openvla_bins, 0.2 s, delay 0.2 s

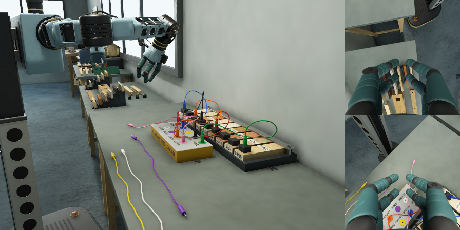R -111 -156 1175, -42 78 46, 46 -25 85, 14, tips 19 -15 131, 19 15 131, -19 16 131, -19 -15 131. L -455 -294 1791, 3 98 19, -98 6 -16, 14, tips 19 15 131, 19 -15 131, -19 -15 131, -19 15 131. Base. Camera 419, -2 -96 -27

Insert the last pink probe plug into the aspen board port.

109 122 157 148 151 155 32 128 128 128 128 128 128 128 128 128 128 128 128 128 128 128 128 128 128 31 128 128 128 128 128 128 128 128 128 128 128 128 128 128 128
